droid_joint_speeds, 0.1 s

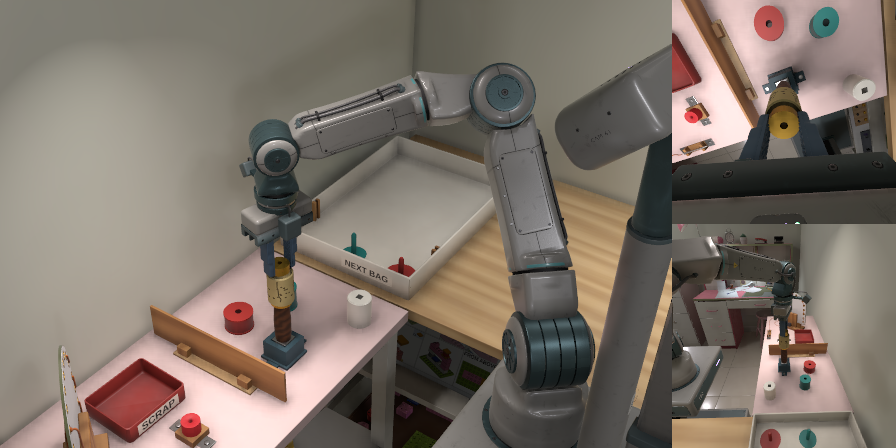R joints 48 41 85 104 -42 76 -117, 510 76 208, 1 0 -100, -26 -97 0, 31. Torso joints 431. Camera -249 966 1108, 48 -66 -58, -81 -58 -1

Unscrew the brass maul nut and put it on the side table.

[-0.01, 0.01, -0.01, -0.02, 0.01, 0.00, 0.02, 0.58, 0.000]
